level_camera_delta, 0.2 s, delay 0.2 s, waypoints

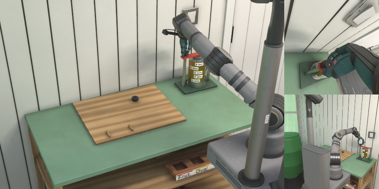R 192 897 1805, -1 100 -1, 41 1 91, 29, tips 14 18 104, 18 59 106, 3 59 106. Base. Camera 1096, 0 53 85, 100 1 0

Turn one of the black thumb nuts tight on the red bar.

R502502498500385500512t499495500i500507500m500507500 B500500500
